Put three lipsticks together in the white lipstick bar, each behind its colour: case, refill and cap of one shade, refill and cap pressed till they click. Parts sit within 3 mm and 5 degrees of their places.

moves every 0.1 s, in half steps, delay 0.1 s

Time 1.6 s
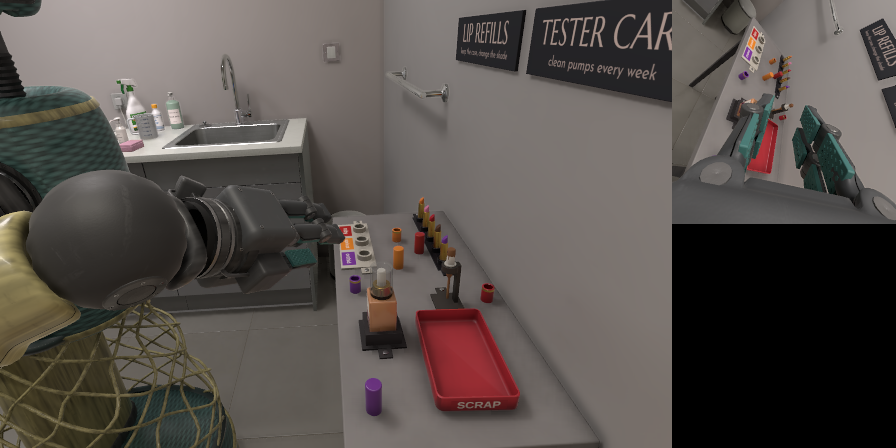C526 R494550351543545578573432499035e362550257

R557506547472478494500
R557506547472478492500
R557508545472480492500
R557510545472480494500e595468535
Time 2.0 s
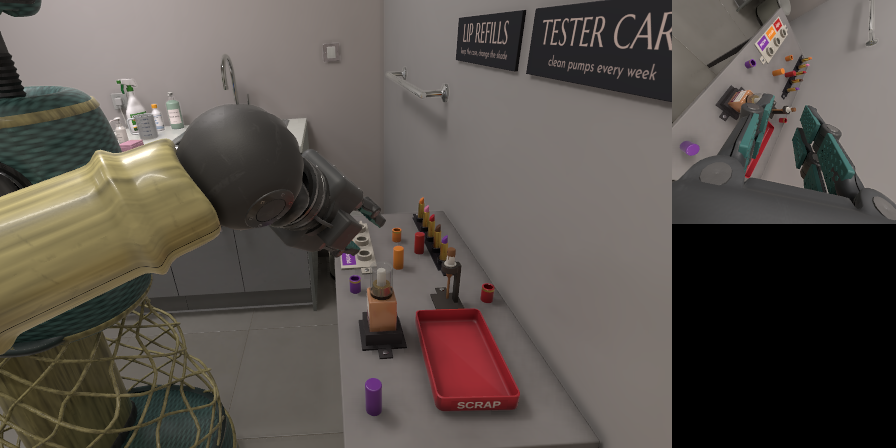C526 R506551361533560573567431526035e384541262

R557510547470478494500e596472538
R557512547470478494500
R557512545472478494500
R555512545472478492500
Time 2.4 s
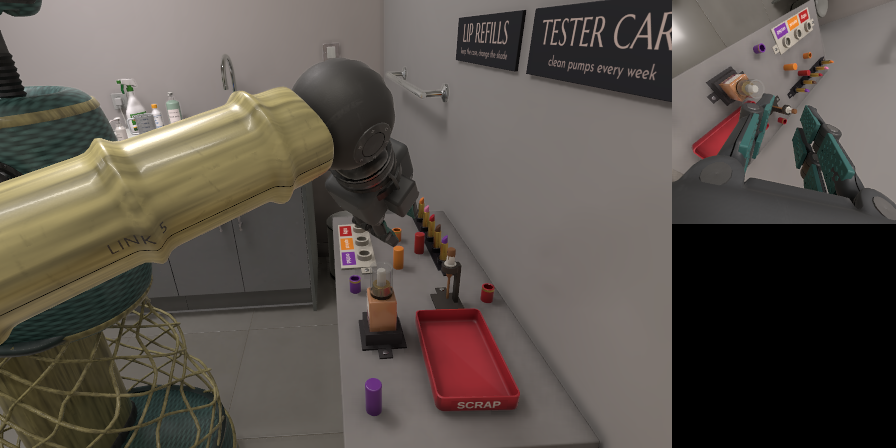C526 R519554371524573564558436551035e405535272

R557516545472478492500
R557518545472480494500
R555520545472480494500e579476561
R554522543470478492500
